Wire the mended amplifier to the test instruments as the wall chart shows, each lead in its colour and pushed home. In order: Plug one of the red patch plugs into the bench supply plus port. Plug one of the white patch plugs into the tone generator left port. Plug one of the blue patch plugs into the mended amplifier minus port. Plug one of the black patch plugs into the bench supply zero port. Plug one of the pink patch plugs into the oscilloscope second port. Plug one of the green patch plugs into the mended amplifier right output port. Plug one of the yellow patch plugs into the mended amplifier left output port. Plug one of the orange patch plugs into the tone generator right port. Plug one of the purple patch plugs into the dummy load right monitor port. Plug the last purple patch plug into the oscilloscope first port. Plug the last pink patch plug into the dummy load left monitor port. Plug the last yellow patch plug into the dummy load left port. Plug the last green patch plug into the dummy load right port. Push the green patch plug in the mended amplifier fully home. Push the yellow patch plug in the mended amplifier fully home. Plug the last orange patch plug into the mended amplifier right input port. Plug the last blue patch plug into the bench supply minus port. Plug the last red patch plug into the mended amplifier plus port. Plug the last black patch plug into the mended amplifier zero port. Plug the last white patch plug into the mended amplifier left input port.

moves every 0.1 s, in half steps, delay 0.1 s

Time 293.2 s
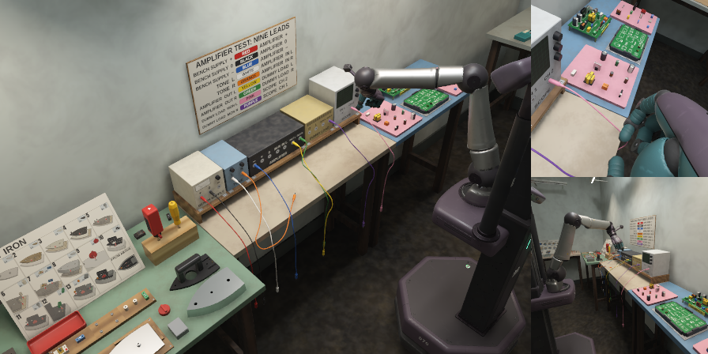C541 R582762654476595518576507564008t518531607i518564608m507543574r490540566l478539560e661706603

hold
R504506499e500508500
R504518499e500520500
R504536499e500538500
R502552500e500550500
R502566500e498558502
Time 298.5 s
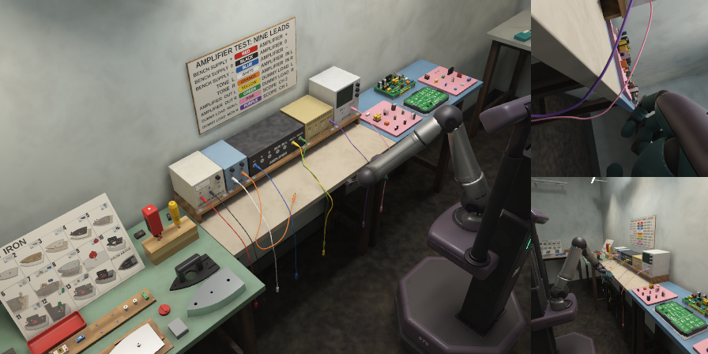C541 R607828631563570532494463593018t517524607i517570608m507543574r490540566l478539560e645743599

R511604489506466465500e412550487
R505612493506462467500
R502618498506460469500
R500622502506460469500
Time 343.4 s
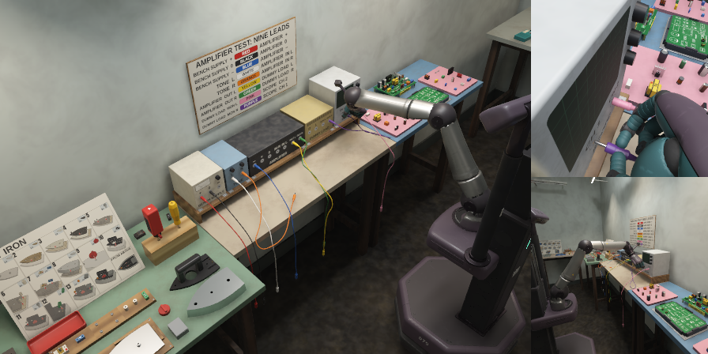C541 R573799696465590527574509567000t517535606i519555609m507545562r490543556l478542551e644748611

hold
hold
hold
R505502495493502493500
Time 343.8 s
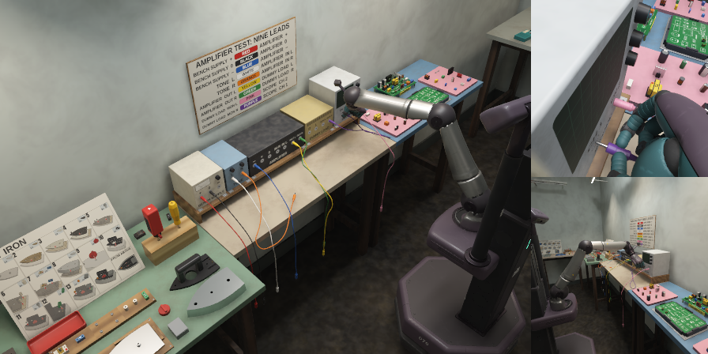C541 R573799696465589527574509567000t517535606i519555609m507545562r490543556l478542551e644748611

R513506490486504488500
R513508488484504488500
hold
R505500495496502497500
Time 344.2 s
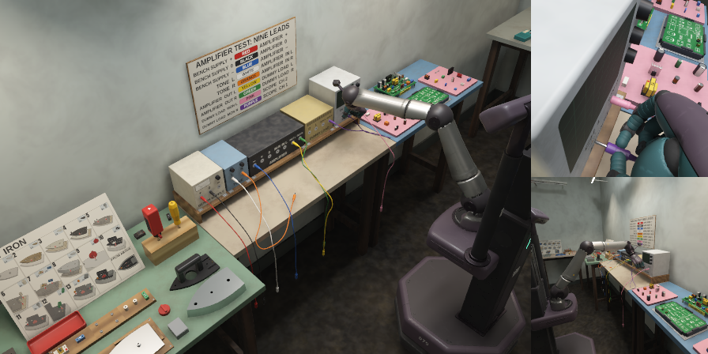C541 R574800695470593523575509565000t517535606i519555609m507545562r490543556l478542551e643749612

hold
hold
hold
R501500504
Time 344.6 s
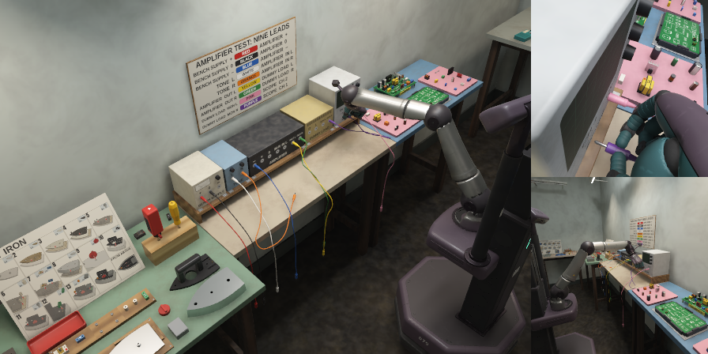C541 R574801695471593522576509564000t517535606i519555609m507545562r490543556l478542551e642750612

R499502510
R496500513
R494498513
R495498509
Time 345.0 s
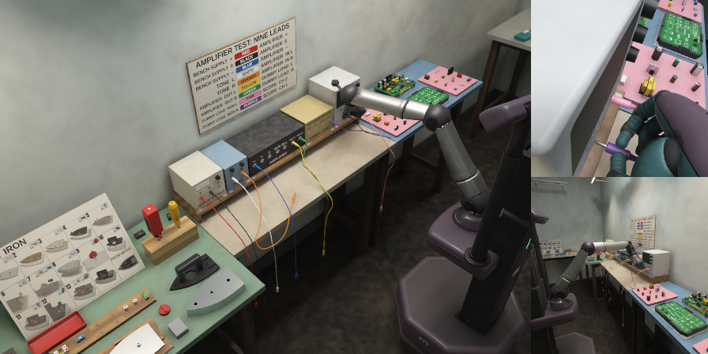C541 R574801696471593522576509564000t517535606i519555609m507545562r490543556l478542551e641750613

Rt502509496
hold
hold
R503494494498502498500
R506490485493502495500
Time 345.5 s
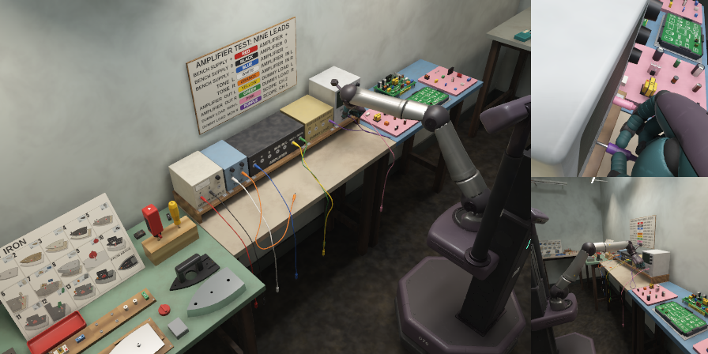C541 R573801697471593522576509564000t517535606i519555609m507545562r490543556l478542551e641751614

R508490485
hold
R505496493
hold
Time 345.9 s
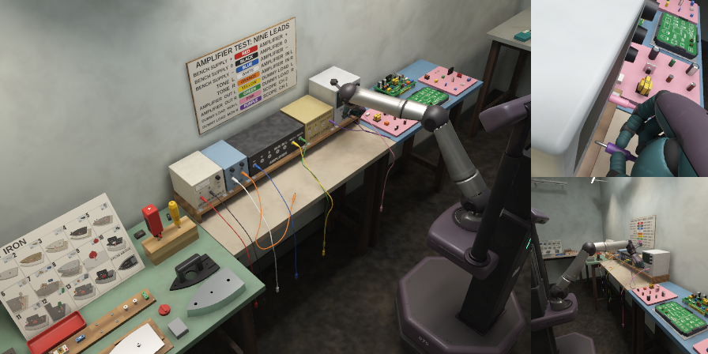C541 R574800695473594519577509564000t518535606i519555609m507545562r490543556l478542551e640751613

hold
hold
R501498504
R497498510
R494500513
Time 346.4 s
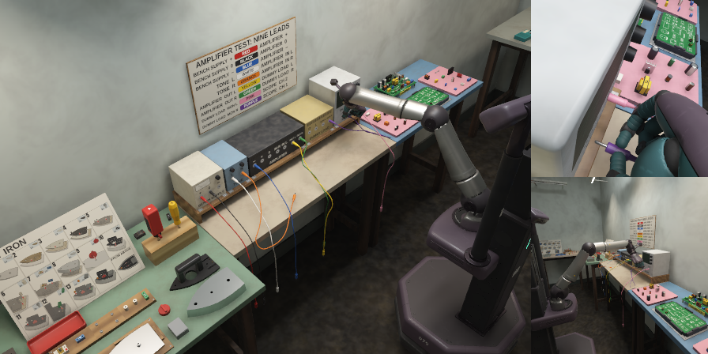C541 R574800695473594519577509564000t518535606i519555609m507545562r490543556l478542551e640751613

R494500513
hold
hold
hold
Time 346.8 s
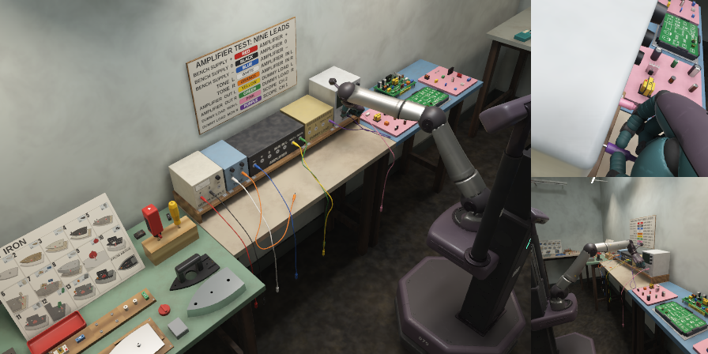C541 R573800697473595519577509564000t518535606i519554609m507545562r490543556l478542551e639753615

hold
R497498504t502511495i502489492m500499501r500500501
R493498507t503517490i504483487l501500501
R487498510t503520487i504480484
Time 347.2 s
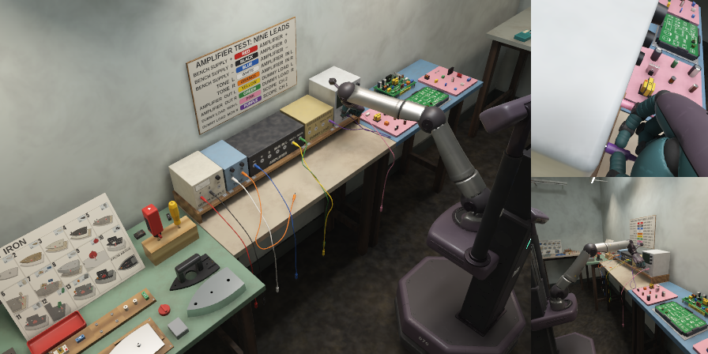C541 R573800697474595519577509563000t518535607i520555609m507545563r490543556l478542551e638753615

R485498510t504521487
R485498510r500500499
R485498512m500501499
R485496512
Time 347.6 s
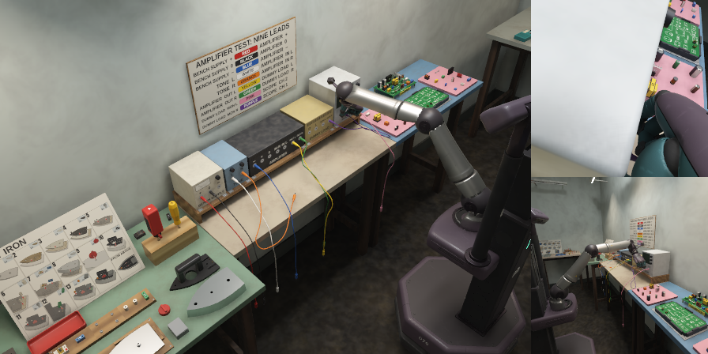C541 R571800698474595519577509563000t516536606i519555609m507545563r490543556l479542551e636756616

R487496512t504520487i505480485l500500499
R487496508
R487496506
R488498504
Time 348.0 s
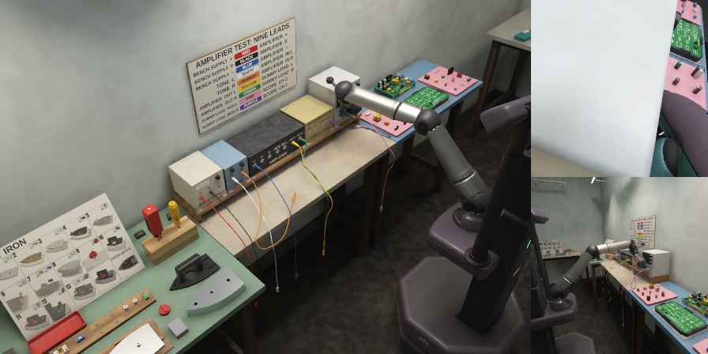C541 R570800699474595519577509563000t514537606i518555609m507545562r490543556l478542551e635757617

R490500501
R494500503
hold
R497500504
hold
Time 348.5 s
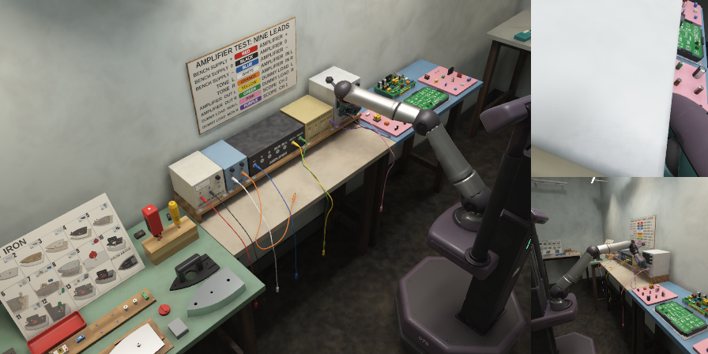C541 R570800700474594519577509563000t514537606i518555609m507545562r490543556l478542550e634758618

hold
R494498503
R494496503
R492496501
R490496501
R490498501
hold
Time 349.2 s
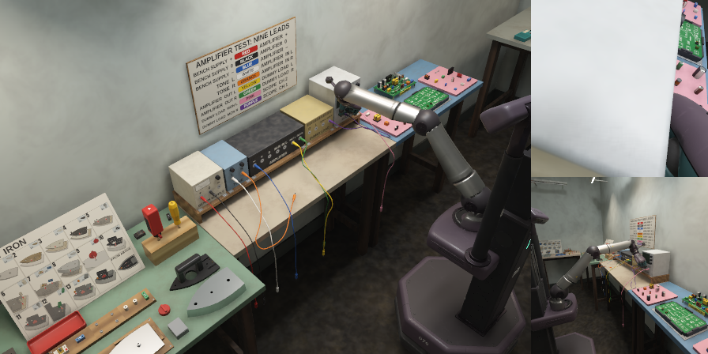C541 R570800700474595519577509563000t514537606i518556609m507545562r490543556l478542550e634758618

R492500503
R495500505
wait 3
R498498502
R502498502
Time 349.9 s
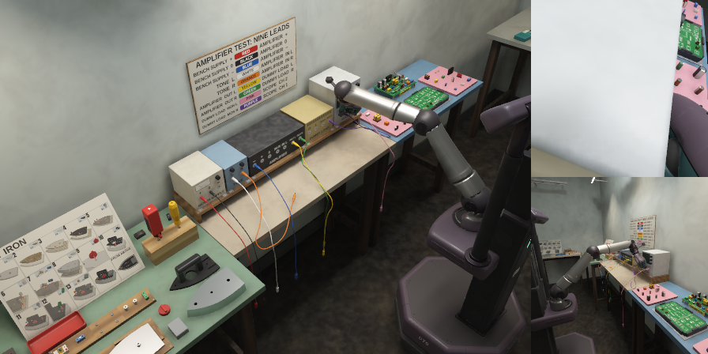C541 R570800700474594519577509563000t514537606i518555609m507545562r490543556l478542550e634758618

hold
Rt505515491i504484489
Rt501505498i501494497
Rt500499500i500501500
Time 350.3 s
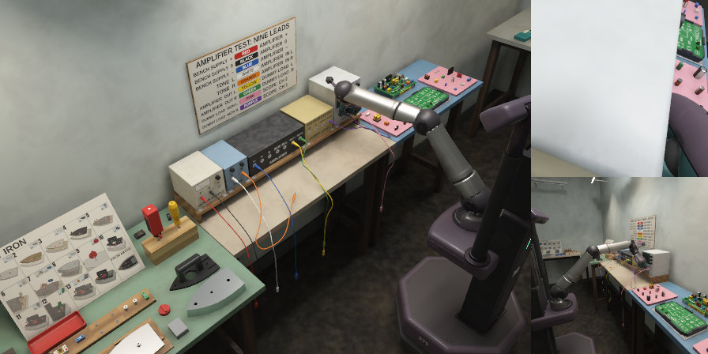C541 R570800700473594519577509563000t514537606i518555609m507545562r490543556l478542550e635758617

Rt500497500i500503500
Rt500495500i499505500
Rt502492501i499509499m500499505r500498504l500499503
Rt503495500i499509498m500499506r500499504
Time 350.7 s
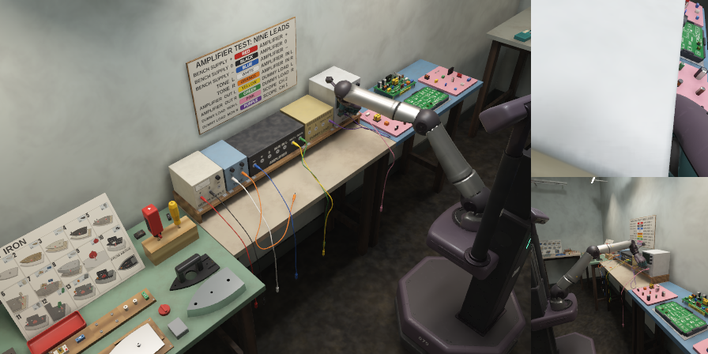C541 R569800700473594519577509563005t514532606i518559609m507545563r490543556l478542551e634758618

Rt503499500i500504498m500500506r500498507l501498506
R504496498i500499500m500500506l501499503
R511490489m500499505r500500504
R519482479496500502500m500499504r500500502l500500502
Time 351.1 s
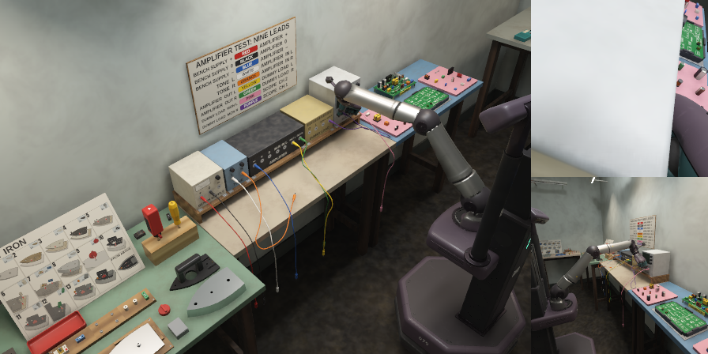C541 R570800700473594519577509564010t517530606i518565608m507544571r490540563l479539556e635758618

R527474472493500505500r500500502
R532468468485498510500
R536468467478496515500r500500501l500500502
R538466465470494520500
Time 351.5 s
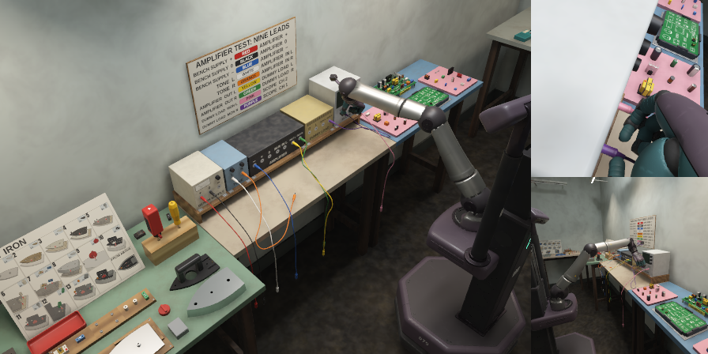C541 R574795695469594513576516563008t517530606i518564608m507543574r490540565l478539558e641752615

R538466465465492523500e562474510
R538464463459492526500e562480514
R539466461457490528500l501500500e561484516
R538466463457492526500e554490515
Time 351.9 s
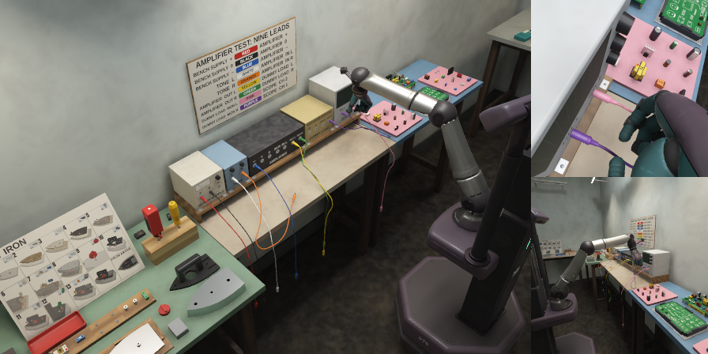C541 R578791689459591496571535561008t517530606i518564608m507543574r490540566l478539559e648749616

R529474472468494520500
hold
hold
R503498496
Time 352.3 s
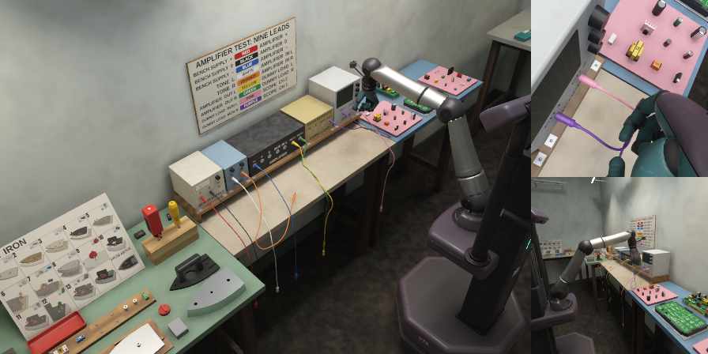C541 R582787685450584480565551556008t517530606i518564608m507543574r490540566l479539559e655747618

hold
hold
B500501500
B504509500
B510523500
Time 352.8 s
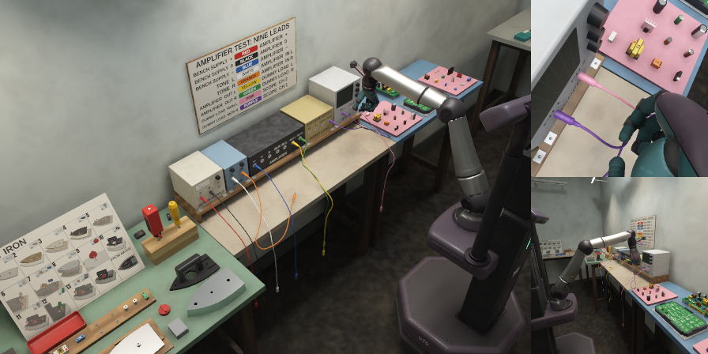C541 R582787684450584480564552556008t517530606i518564608m507543574r490540566l479539559e655747618

B515536500
B517543501
B516540501
B513530500
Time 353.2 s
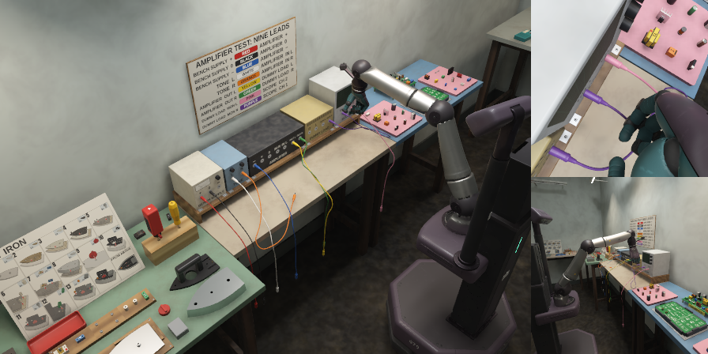C541 R568787680450584479564552556008t517530606i518564608m507543574r490540566l479539559e642747613

B506514500
hold
hold
R502498500
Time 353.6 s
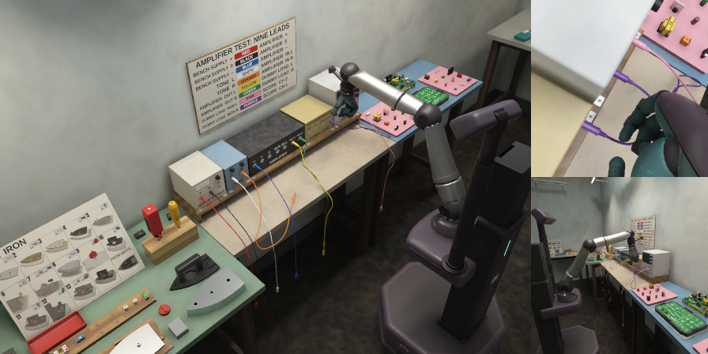C541 R561787677450584480564552556008t517530606i518564608m507543574r490540566l479539559e634747611

hold
hold
hold
R534504469499490490500t500495500i500505499
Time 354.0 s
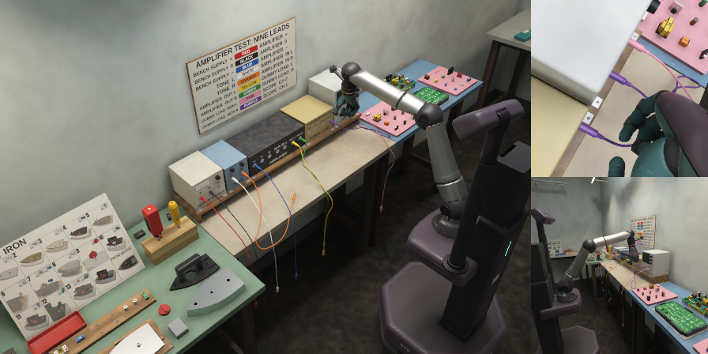C541 R560787677450584479564552556008t517530606i518564608m507543574r490540566l479539559e634747611

R567510439497478480500t500493501i499506499
R594512413498470472500
R604514402498466468500t500498500
R606516399496466466500
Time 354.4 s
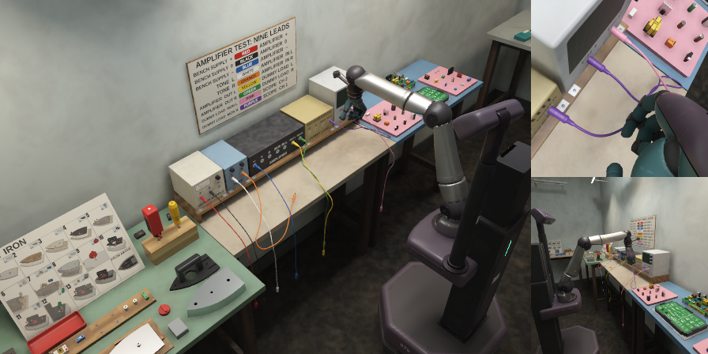C541 R570789668461588474563546563018t517524607i517570607m507544574r490540566l479539559e639742605

R606518399495466464500
R606520401495466464500
R604522404497464464500
R596530415497464464500
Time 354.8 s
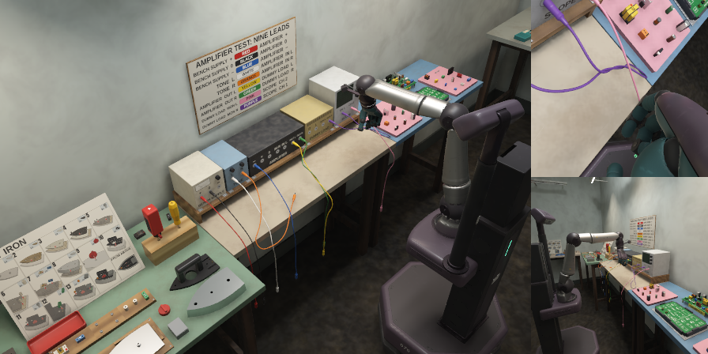C541 R587792653483593468558536573018t517524606i517570607m507544574r490540566l479539559e648735590

R585538428499464462500
R568550447501466462500
R556560463505466459500
R545570476507466459500
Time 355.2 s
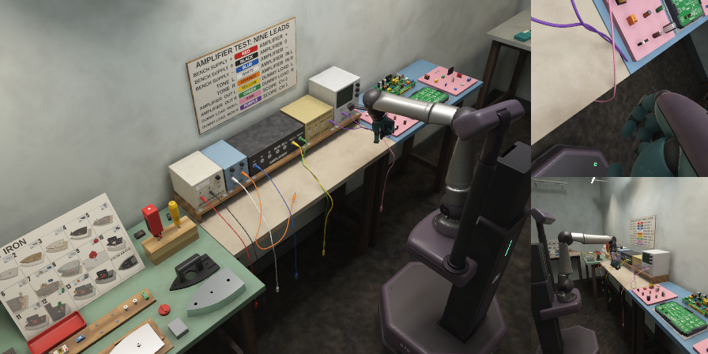C541 R601798642508594467549525584018t517524606i517570607m507544574r490540566l479539559e653732579

R540576485507466459500
R539578489507466459500
R537580489507464461500
R537582489509464461500
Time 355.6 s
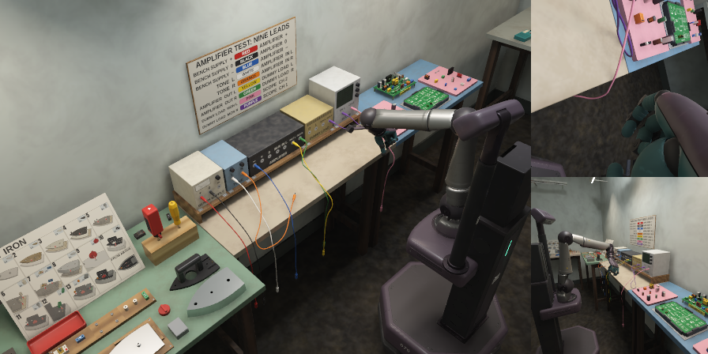C541 R609812640538589476535511593018t517524606i517570607m507544574r490540566l479539559e652732579

R537582489509464461500
R537582489509466461500e478508535
R535582489509466461500
R535586491509466461500
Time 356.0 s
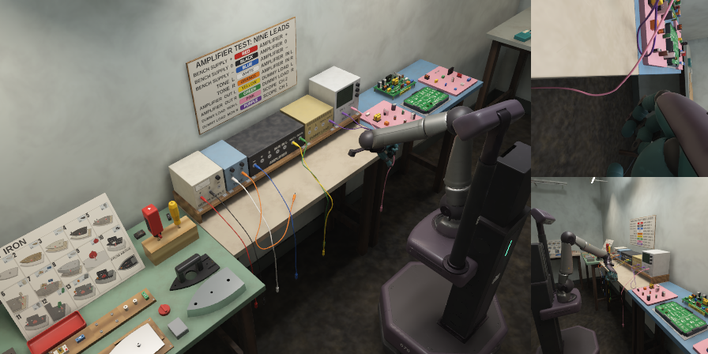C541 R615823639557581487520502598018t517524606i517570607m507544574r490540566l479539559e650733582

R533590494509464462500
R530598498509462464500
R527606505510460466500
R524616511512458470500
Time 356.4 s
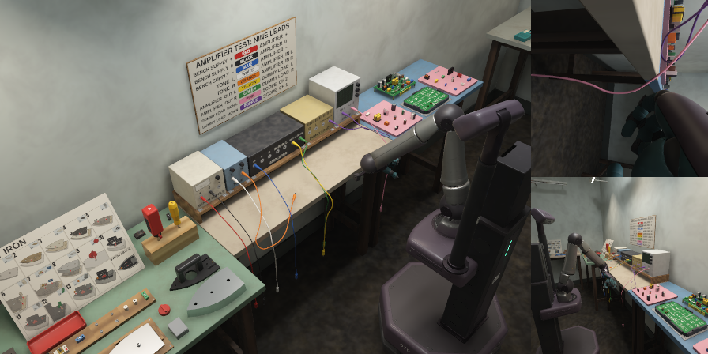C541 R621837639574568504500494600018t517524606i517570607m507544574r490540566l479539559e643736590

R520622516513456472500
R518628518513454474500e391586595
R516630518513454476500e381606594
R516632518513454476500e376626589
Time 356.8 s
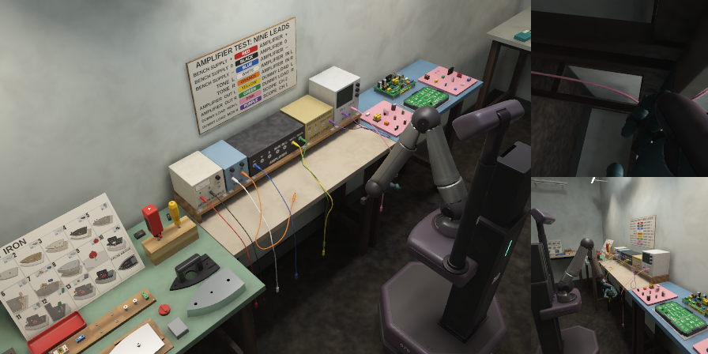C541 R624855642580554526476490596018t517524606i517570607m507544574r490540566l479539559e629745603

R516632518513454476500e373644579
R512630519511452476500e377660562
R504628518511452476500e383672547
R488626516509452477500e395672528
